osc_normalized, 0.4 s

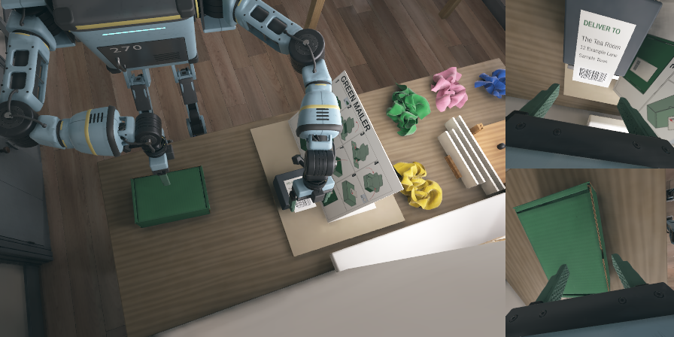R 478 -5 123, 21 0 -98, -98 -3 -21, 74. L 674 423 140, 27 2 -96, -8 100 0, 100. Base. Camera 875 134 1095, -34 14 -93, 21 98 7

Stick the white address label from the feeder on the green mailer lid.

[0.000, 0.000, 0.000, 0.000, 0.000, 0.000, -0.35, 0.002, 0.000, -0.229, 0.000, 0.000, 0.000, -0.61, 0.000, 0.000, 0.000]
